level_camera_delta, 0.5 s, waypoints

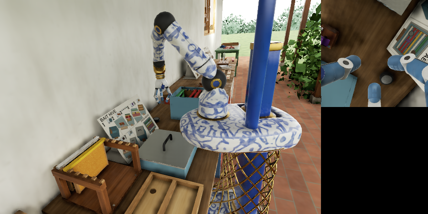R -18 414 1122, 2 100 0, -92 2 38, 40, tips 0 -28 147, 24 14 146, -24 14 146. Base. Camera 649, -3 38 92, 100 8 0

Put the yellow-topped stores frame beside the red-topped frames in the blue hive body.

R367499343500500501501t500500500i499500500m500500500 B500500500
